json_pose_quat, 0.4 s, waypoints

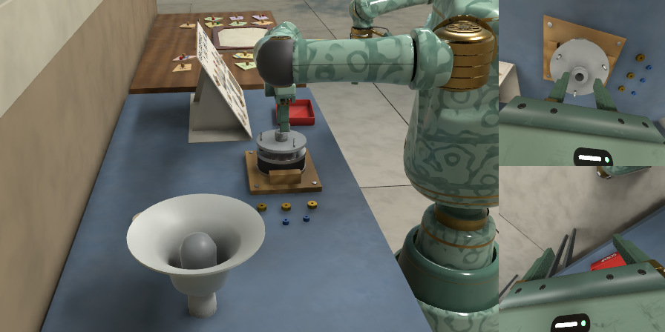R 353 -434 136, 0 0 -100, 0 100 0, 110. L 458 39 147, -1 0 -100, -43 90 1, 46. Base. Camera 86 1215 688, 32 -82 -47, -93 -36 -1
{"right": {"position": [0.353, -0.434, 0.136], "rotation": [0.002, 0.002, -1.000, -0.001], "gripper": 0.110}, "left": {"position": [0.458, 0.039, 0.147], "rotation": [0.005, 0.221, -0.975, -0.002], "gripper": 0.046}, "base": [0.000, 0.000, 0.000]}

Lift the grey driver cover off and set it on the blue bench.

{"left": {"position": [0.461, 0.035, 0.115], "rotation": [0.001, 0.221, -0.975, 0.002]}}
